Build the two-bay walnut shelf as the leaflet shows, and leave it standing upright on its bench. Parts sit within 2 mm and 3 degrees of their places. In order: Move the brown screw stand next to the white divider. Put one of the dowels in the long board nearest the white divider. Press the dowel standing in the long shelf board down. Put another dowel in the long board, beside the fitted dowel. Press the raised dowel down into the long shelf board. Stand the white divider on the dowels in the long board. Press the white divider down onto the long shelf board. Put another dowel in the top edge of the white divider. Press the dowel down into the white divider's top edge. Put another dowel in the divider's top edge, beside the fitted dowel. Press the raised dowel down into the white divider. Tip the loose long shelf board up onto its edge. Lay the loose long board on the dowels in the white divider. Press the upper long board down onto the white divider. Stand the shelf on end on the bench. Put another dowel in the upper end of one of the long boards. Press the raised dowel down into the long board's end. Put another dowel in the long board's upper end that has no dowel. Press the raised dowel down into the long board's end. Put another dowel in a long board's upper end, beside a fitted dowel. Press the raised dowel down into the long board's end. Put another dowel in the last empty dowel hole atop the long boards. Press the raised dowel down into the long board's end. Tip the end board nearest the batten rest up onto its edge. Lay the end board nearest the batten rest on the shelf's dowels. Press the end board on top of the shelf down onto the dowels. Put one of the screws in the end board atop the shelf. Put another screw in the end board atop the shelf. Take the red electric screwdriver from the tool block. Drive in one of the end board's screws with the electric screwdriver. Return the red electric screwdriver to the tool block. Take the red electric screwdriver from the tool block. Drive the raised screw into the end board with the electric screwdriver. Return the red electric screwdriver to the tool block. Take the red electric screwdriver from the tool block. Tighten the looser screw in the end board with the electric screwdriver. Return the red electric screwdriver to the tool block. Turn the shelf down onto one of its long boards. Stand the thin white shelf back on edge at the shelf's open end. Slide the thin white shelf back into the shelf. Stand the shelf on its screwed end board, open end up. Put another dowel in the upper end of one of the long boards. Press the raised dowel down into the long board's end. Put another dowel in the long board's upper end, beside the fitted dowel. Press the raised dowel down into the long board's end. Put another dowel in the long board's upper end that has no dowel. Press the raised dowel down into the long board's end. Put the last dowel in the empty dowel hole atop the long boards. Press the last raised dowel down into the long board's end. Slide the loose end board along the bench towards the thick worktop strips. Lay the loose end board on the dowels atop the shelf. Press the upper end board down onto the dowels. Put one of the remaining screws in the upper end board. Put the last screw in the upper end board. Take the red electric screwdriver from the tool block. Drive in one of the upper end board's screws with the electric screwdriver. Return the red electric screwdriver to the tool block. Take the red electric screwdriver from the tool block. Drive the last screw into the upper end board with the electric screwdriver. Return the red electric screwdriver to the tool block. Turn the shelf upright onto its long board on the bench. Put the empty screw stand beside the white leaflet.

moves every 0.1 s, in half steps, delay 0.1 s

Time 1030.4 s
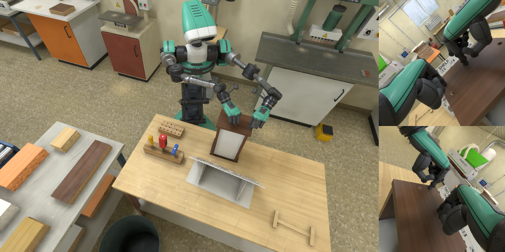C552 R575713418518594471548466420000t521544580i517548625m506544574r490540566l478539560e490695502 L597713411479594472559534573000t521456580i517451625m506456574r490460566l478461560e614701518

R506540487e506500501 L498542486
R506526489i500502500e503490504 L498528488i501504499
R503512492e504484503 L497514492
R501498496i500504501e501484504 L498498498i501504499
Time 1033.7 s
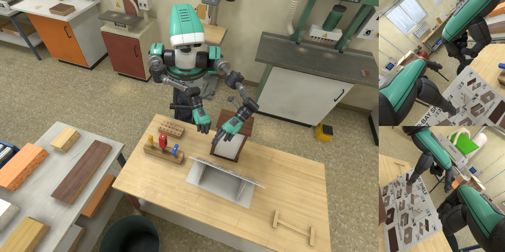C552 R523704392511595472534469411000t521544581i517548624m506544574r490540566l478539560e455687492 L543704382477595480571530563096t515512623i524395624m506394626r490460566l478461560e571692482

B512484483
hold
hold
hold
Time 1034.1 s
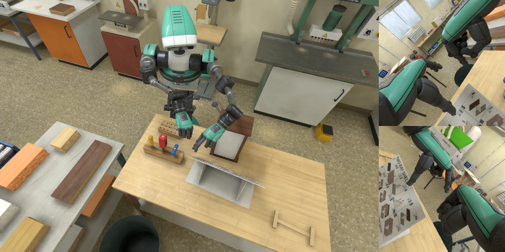C552 R509704388510595471531469410000t521544581i517548624m506544574r490540566l478539560e448687490 L528704377477595481574530560096t515512623i524395624m506394626r490460566l478461560e564692477

hold
hold
R494500497 L496484503495506493500t500497501i500501501m500501500
L505464511488512486500t500492502i500507501m500507500
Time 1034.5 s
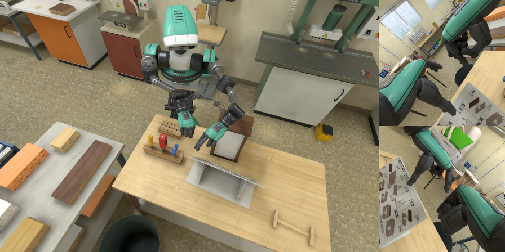C552 R510704388510595471531469410000t521544581i517548624m506544574r490540566l478539560e449687490 L530704377476595480574531560096t515512623i524395624m506394626r490460566l478461560e564692477

L512444520482516482500t500487502i500512501m500512500
L511438524481520479500t500488500i500513500m500511499
R500500502 L509434521479522477500t500490500i500511500m500511500
L507436521479524477500t500492499i500511500m500512500
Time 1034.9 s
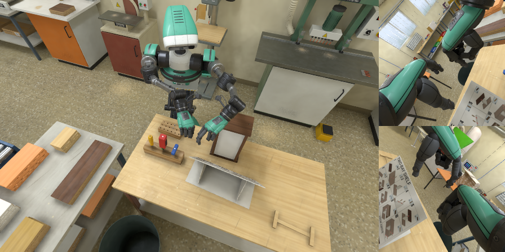C552 R511704389510595471531469410000t521544581i517548624m506544574r490540566l478539560e449687490 L532692381486595470585527545076t515498625i523409625m506406625r490460566l478461560e564685479

L507436521479522477500t500489500i500512500m500512500
L509438521479522477500t500489500i500511500m500512500
L509438523479522477500t500489500i500512500m500512500
L509440525479522477500t500490500i500512500m500512500
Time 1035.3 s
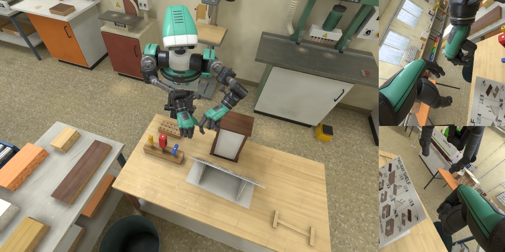C552 R510704388510595471531469410000t521544581i517548624m506544574r490540566l478539560e449687490 L534678384496590457595517527050t515486625i523423626m506421625r490460566l478461560e561676481

L508446529479524477500t500491500i500513500m500512500
L508452533479524477500t500490500i500506500m500510500
L509456536479524477500t500490500i500504500m500505500
L509456536481524477500t500496500m500503500
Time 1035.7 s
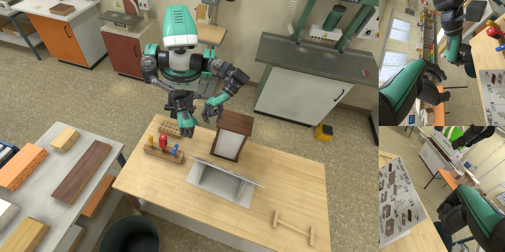C552 R510704388510595471531469410000t521544581i517548624m506544574r490540566l478539560e449687490 L536667390502582443600503508024t515475625i523436626m506435625r490460566l478461560e566673484

L507458535481524477500
L507458537481524477500t501493498i500505499m500505499r500500499l501500499
L507458537481524477500t500498500i500501500m500501500r500500501l501500500
L509460536481524479500r500500501
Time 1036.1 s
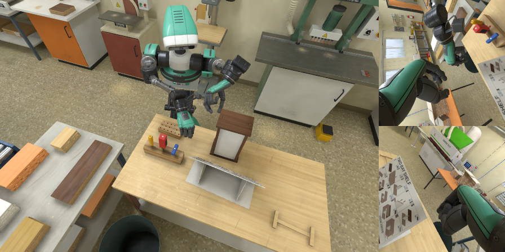C552 R510704388510595471531469410000t521544581i517548624m506544574r490540566l478539560e449687490 L538657397504572431599486491015t516468624i524439625m506439625r490460565l479461560e570671487

L507468535481526479500i500498500
L505476535481526479500
L503486535483526480500
L503494535483526478500
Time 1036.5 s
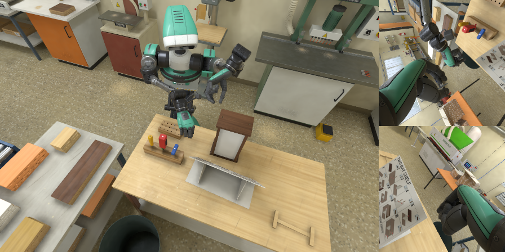C552 R510704388510595471531469410000t521544581i517548624m506544574r490540566l478539560e449687490 L539651404501561421592468477017t515470625i524438625m506438625r490460566l479461560e576671489

L504498533483526480500
L504500533483526480500
L503500535483528480500
L501500534483528480500
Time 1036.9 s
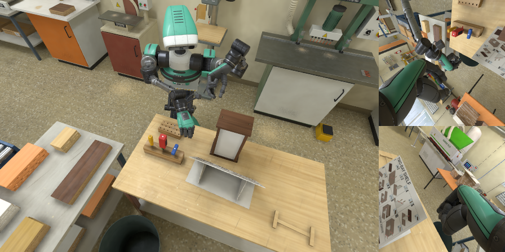C552 R510704388510595471531469410000t521544581i517548624m506544574r490540566l478539560e449687490 L540650411494550414580451465017t515470625i524437625m506438625r490460566l479461560e583674491

L502500533483526480500
L502500531483526480500
L504500533483528480500
L504500533483528480500
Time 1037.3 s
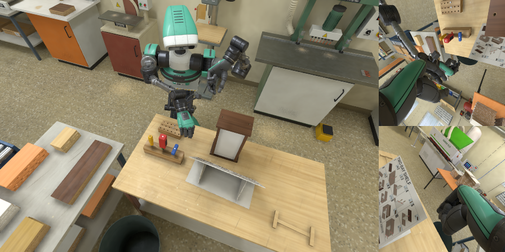C552 R510704388510595471531469410000t521544581i517548624m506544574r490540566l478539560e449687490 L540650418483540410563434459017t515470625i524437625m506438625r490460566l479461560e588677493

L504498531481526479500
L502498531481526479500
L502500533483528480500
L500500532485528480500
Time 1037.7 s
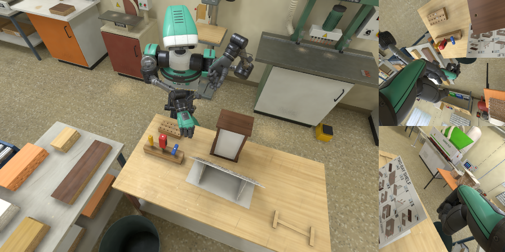C552 R510704388510595471531469410000t521544581i517548624m506544574r490540566l478539560e449687490 L540649424470530409544420459017t515470625i524437625m506438625r490460566l479461560e593679496

L498500530484528482500
L496502528482528482500
L494502527482528482500
L494500529483530480500
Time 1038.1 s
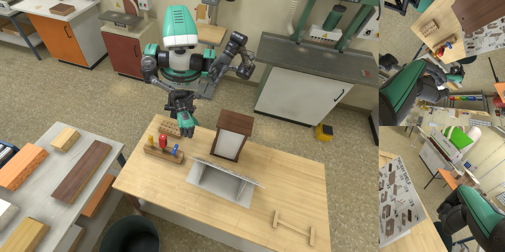C552 R510704388510595471531469410000t521544581i517548624m506544574r490540566l478539560e449687490 L539649431455524414523410463017t515470625i524437625m506438625r490460566l479461560e596681498

L496500530485530480500
L496500528484528482500
L494500527482528482500
L494500527482530482500
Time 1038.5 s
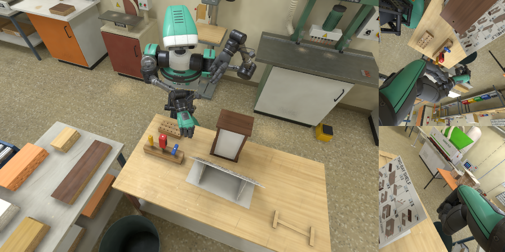C552 R510704388510595471531469410000t521544581i517548624m506544574r490540566l478539560e449687490 L538649437441521422503404472017t515470625i524437625m506438625r490460566l479461560e598682500

L494498527484530482500
L494498527485528480500
L492498527483528480500
L490498527482530482500
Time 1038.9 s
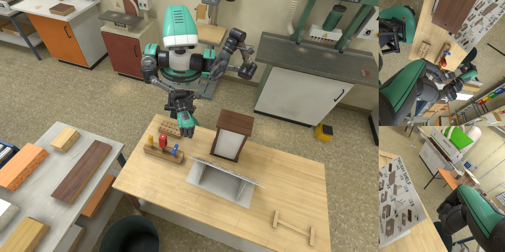C552 R510704388510595471531469410000t521544581i517548624m506544574r490540566l478539560e449687490 L536649443429521433484402486017t515470625i524437625m506438625r490460566l479461560e600683501

L486500528484530482500
L484500526484528484500
L488498517489518489500
hold
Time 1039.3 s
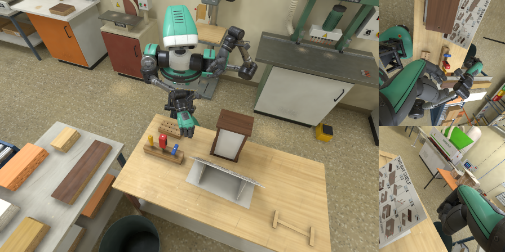C552 R510704388510595471531469410000t521544581i517548624m506544574r490540566l478539560e449687490 L533649449419524447471404502017t515470625i524437625m506438625r490460566l479461560e600683501

hold
L500500500
hold
hold
L500498502
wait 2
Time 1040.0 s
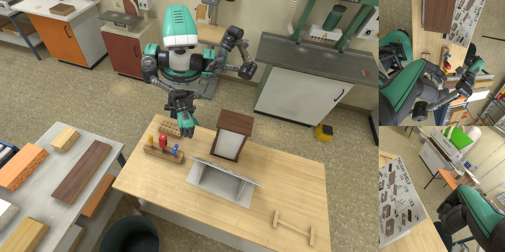C552 R510704388510595471531469410000t521544581i517548624m506544574r490540566l478539560e449687490 L533649450419524447470405503017t515470625i524437625m506438625r490460566l479461560e600683501

hold
L486498512493512493500
L473498525486524486500
L466498530484530484500
L466496530484532484500e497486504
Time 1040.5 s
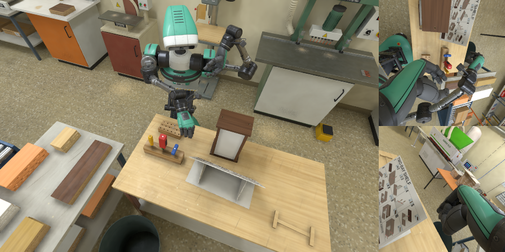C552 R510704388510595471531469410000t521544581i517548624m506544574r490540566l478539560e449687490 L529649453415527455465407513017t515470625i524437625m506438625r490460566l479461560e599682500

L464498528484532484500e499482508
L466498528484530484500e496484503
L468500526484530482500
L469500524482532483500
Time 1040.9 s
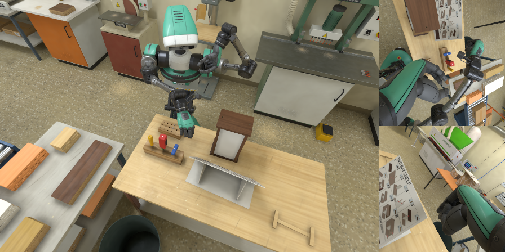C552 R510704389510595471531469410000t521544581i517548624m506544574r490540566l478539560e449687490 L521649460410533472459415532017t515470625i524437625m506438625r490460566l479461560e598679500

L469508520482532483500
L474512517484532484500
L476514515484532486500
L478516513484532486500
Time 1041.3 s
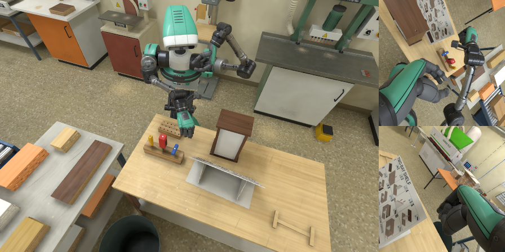C552 R510704388510595471531469410000t521544581i517548624m506544574r490540566l478539560e449687490 L515651464410542488459425552017t515470625i524437625m506438625r490460566l479461560e596680498

L476518511484532486500
L476516511484532486500
L476518511484532486500
L476518513484530486500
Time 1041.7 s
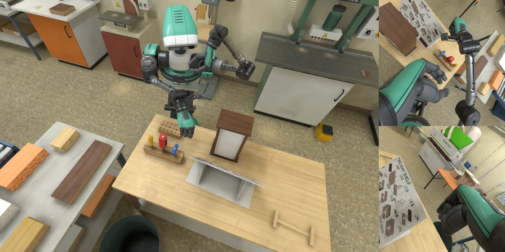C552 R510704388510595471531469410000t521544581i517548624m506544574r490540566l478539560e449687490 L510655467414551504466437570017t515470625i524437625m506438625r490460566l479461560e594681496

L476518513484530486500
L476516513484532486500
L474516513484532486500
L474518511484532486500
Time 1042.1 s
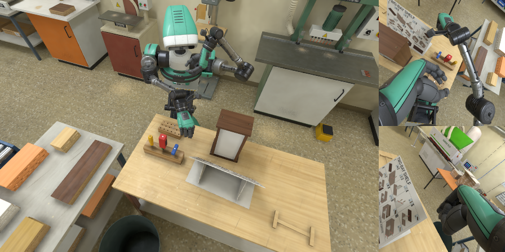C552 R510704388510595471531469410000t521544581i517548624m506544574r490540566l478539560e449687490 L505659470422561516477449583017t515470625i524437625m506438625r490460566l479461560e591682493

L476524511484532486500
L479532509484532486500
L483544506483532488500e504518497
L486556502483532488500
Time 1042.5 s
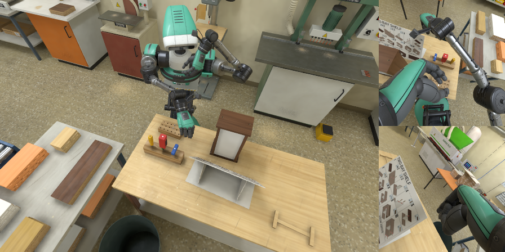C552 R510704388510595471531469410000t521544581i517548624m506544574r490540566l478539560e449687490 L501666473435571525493462592017t515470625i524437625m506438625r490460566l479461560e590684491

L486566500483532490500
L486568500483532490500
L486570500483532488500
L488570500483532488500
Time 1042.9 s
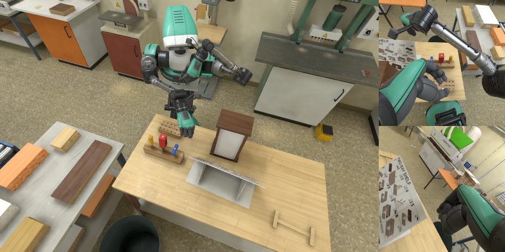C552 R510704388510595471531469410000t521544581i517548624m506544574r490540566l478539560e449687490 L498680473448580530513473595017t515470625i524437625m506438625r490460566l479461560e592691490

L488572500483534490500
L486574500483534490500
L484586500483532490500
L484598502483530490500e513538508
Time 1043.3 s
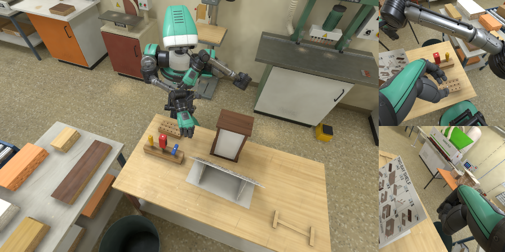C552 R510704388510595471531469410000t521544581i517548624m506544574r490540566l478539560e449687490 L496696473463588530535483592017t515470625i524437625m506438625r490460566l479461560e593700490

L484608502485528492500
L482612502487526492500
L482614500487526492500
L482610500485528494500
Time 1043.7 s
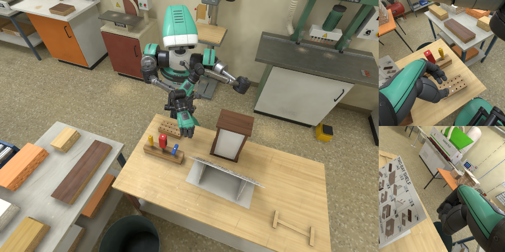C552 R510704389510595471531469410000t521544581i517548624m506544574r490540566l478539560e449687490 L493720472475593527552489585017t515470625i524437625m506438625r490460566l479461560e595709492

L484602502483530494500
L486590502483530494500
L486580502483532494500
L488574502483532494500
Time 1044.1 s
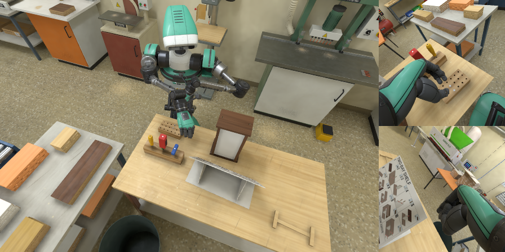C552 R510704388510595471531469410000t521544581i517548624m506544574r490540566l478539560e449687490 L490741472486597521570495572017t515470625i524437625m506438625r490460566l479461560e595717493

L488572502481532493500
L488572500481534493500
L488574502481534493500e492520499
L490574503483532494500
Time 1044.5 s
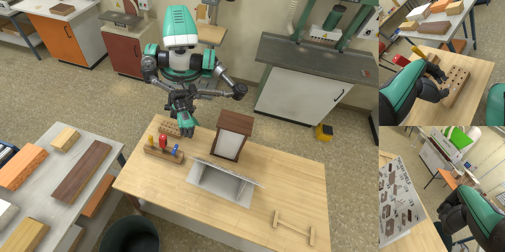C552 R510704388510595471531469410000t521544581i517548624m506544574r490540566l478539560e449687490 L488758472495599510585499552017t515470625i524437625m506438625r490460566l479461560e594723493

L492574503485526494500
L494572501488518496500
L496566501494510499500
L498556502
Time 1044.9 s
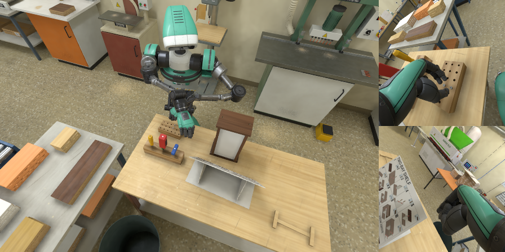C552 R510704388510595471531469410000t521544581i517548624m506544574r490540566l478539560e449687490 L486773472500600500593500537017t515470625i524437625m506438625r490460566l479461560e592728494

L500532502
hold
hold
hold
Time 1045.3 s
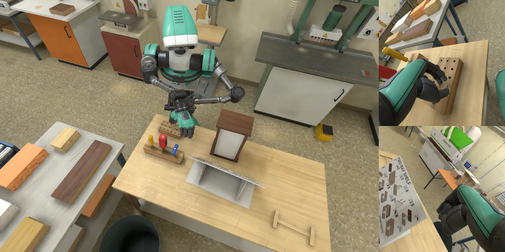C552 R510704388510595471531469410000t521544581i517548624m506544574r490540566l478539560e449687490 L486779472500600500593500536017t515470625i524437625m506438625r490460566l479461560e592730494

L497510492
L496522483
L496526485
L497524490
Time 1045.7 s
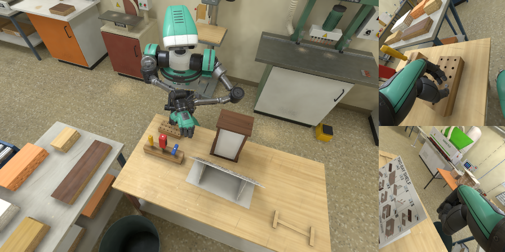C552 R510704388510595471531469410000t521544581i517548624m506544574r490540566l478539560e449687490 L485783469500600500593500536017t515470625i524437625m506438625r490460566l479461560e591731494

L499522496
L498520498
hold
hold
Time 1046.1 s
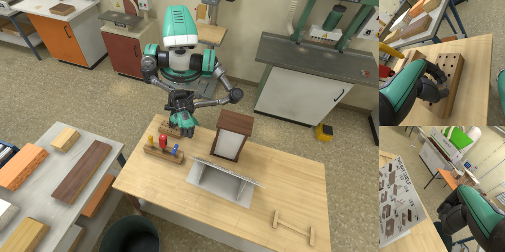C552 R510704389510595471531469410000t521544581i517548624m506544574r490540566l478539560e449687490 L485786469500600500593500536018t515470625i524437625m506438625r490460566l479461560e590732494

Lt500499500
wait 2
L500502500t500499499
L500498500t500495499i500502500m500503500
Lt500494500i500504500m500505500
Lt500496500i500504500m500505500
Lt500496500i500505500m500505500
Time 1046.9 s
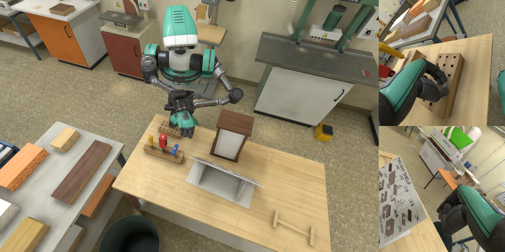C552 R510704388510595471531469410000t521544581i517548624m506544574r490540566l478539560e449687490 L485786469500600500593500536009t515465624i524441625m506442625r490460566l479461560e590732494

Lt500496500i500505500m500505500
Lt500496500i500505500m500505500
Lt500501500m500505500
Lt500496499i499502499m500501499r500500499l500500499
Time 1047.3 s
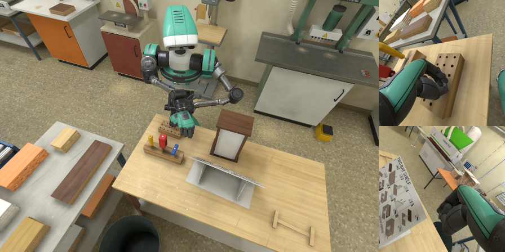C552 R510704388510595471531469410000t521544581i517548624m506544574r490540566l478539560e449687490 L485786469500600500593500536003t515464625i524445626m506447626r490460566l479461560e590732494

Lt500494498r500500497l500500498
Lt501492498i500502499m500501499l500500497
Li500503499r500500497
Lt501495499m500503499r500500497l501500498
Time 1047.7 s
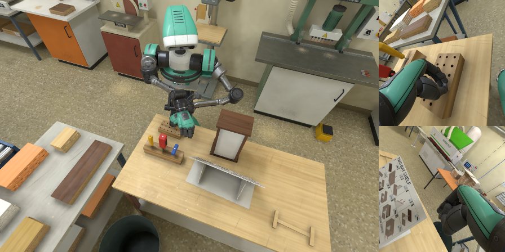C552 R510704388510595471531469410000t521544581i517548624m506544574r490540566l478539560e449687490 L485786469500600500593500536002t515462624i524444625m506447626r490460563l479461557e590732494

Li499504499l500499498
hold
L500494500
L500488500r500499499l500499499
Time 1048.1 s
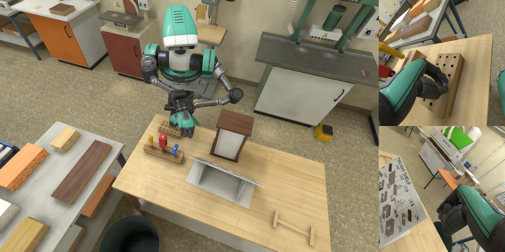C552 R510704388510595471531469410000t521544581i517548624m506544574r490540566l478539560e449687490 L485786469500600500593500536001t515462625i524445626m506447625r490460561l479460555e590732494

L500480500
L500476500
L500476500
L500476500
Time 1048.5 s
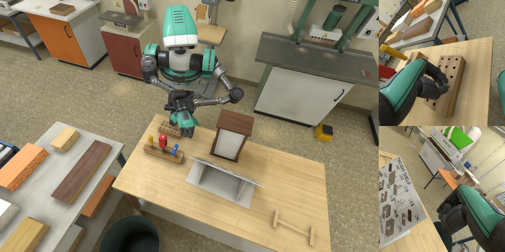C552 R510704388510595471531469410000t521544581i517548624m506544574r490540566l478539560e449687490 L485781469500600500593500536001t515462625i524445626m506447625r490459560l478459555e591731494

L500474500
L500476500
L500486500
hold
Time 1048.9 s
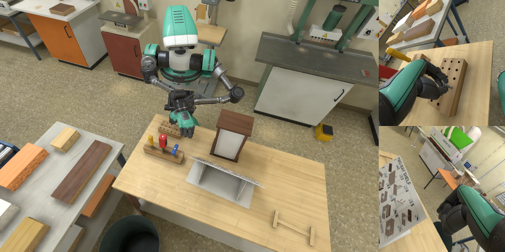C552 R510704388510595471531469410000t521544581i517548624m506544574r490540566l478539560e449687490 L485777469500600500593500536001t515462625i524445626m506447625r490459560l478459555e591729493

hold
L500484500
L500466500
L504440501500498500500
